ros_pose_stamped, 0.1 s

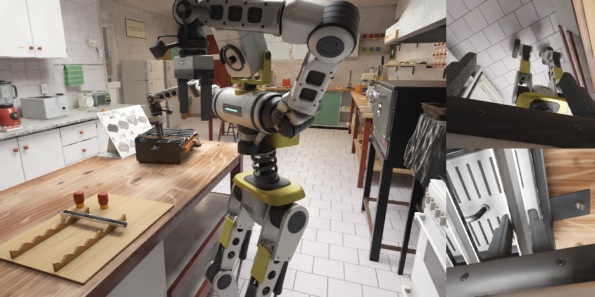R 129 -725 152, -10 8 -99, 59 81 0, 22. L 341 216 427, 0 0 -100, 0 -100 0, 110. Base. Camera 615 837 527, -47 -84 -27, -87 49 -1
right_pose: {position: {x: 0.1289, y: -0.7255, z: 0.1524}, orientation: {x: -0.310, y: -0.948, z: -0.022, w: 0.061}}
right_gripper: {position: 0.0217}
left_pose: {position: {x: 0.3411, y: 0.2160, z: 0.4270}, orientation: {x: -1.000, y: -0.001, z: -0.001, w: 0.000}}
left_gripper: {position: 0.1100}
base: {forward: 0.0000, left: 0.0000, turn_left: 0.000}

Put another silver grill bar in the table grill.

right_pose: {position: {x: 0.1296, y: -0.7257, z: 0.1392}, orientation: {x: -0.311, y: -0.948, z: -0.020, w: 0.064}}
right_gripper: {position: 0.0000}
left_pose: {position: {x: 0.3410, y: 0.2162, z: 0.4270}, orientation: {x: -1.000, y: -0.001, z: -0.001, w: 0.000}}
